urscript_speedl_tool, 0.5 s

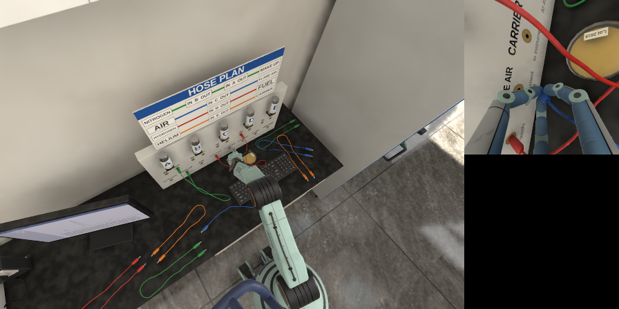R 26 1161 609, -7 71 70, 7 71 -70, 10, tips 0 -11 146, 13 5 145, -12 6 146. Base. Camera 1216, 1 89 46, 100 -1 0

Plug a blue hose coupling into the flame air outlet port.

speedl(in_tool([0.001, -0.002, -0.002, 0.00, 0.00, 0.00]), a=5)
rq_move(255)
set_thumb([0.000, 0.000, 0.000])
set_index([-0.003, 0.002, 0.000])
set_middle([0.000, -0.003, 0.001])
set_base([0.000, 0.000, 0.000])
